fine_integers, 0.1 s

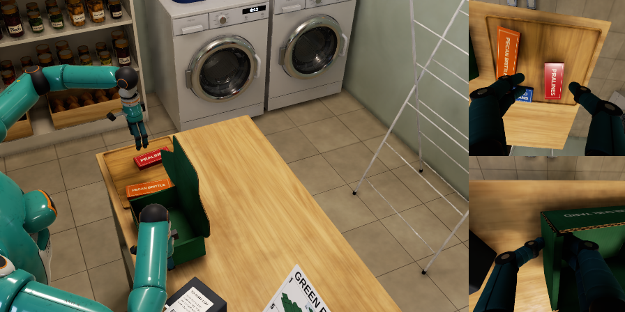R 438 -123 901, 11 18 -98, -3 98 18, 3, tips 0 -10 145, 12 10 146, -12 10 146. L 490 330 993, 1 -1 -100, -7 100 -1, 70, tips 0 44 146, 12 -43 147, -12 -42 147. Base. Camera 249 -999 2044, 31 69 -65, 91 -41 0
43829,-12292,90119,-358,30133,2776,305,0,-1004,14495,1152,1026,14580,-1151,997,14576,49042,32962,99260,-1053,31320,-180,6973,0,4420,14589,1152,-4280,14672,-1152,-4246,14678,0,0,0

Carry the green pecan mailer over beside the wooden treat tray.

43835,-12289,89321,-355,30110,2827,0,0,2024,12549,1151,-1434,13326,-1152,-1573,13122,51661,34823,95968,-1549,31399,-67,6972,0,4427,14585,1152,-4287,14665,-1151,-4297,14673,-7,10,4
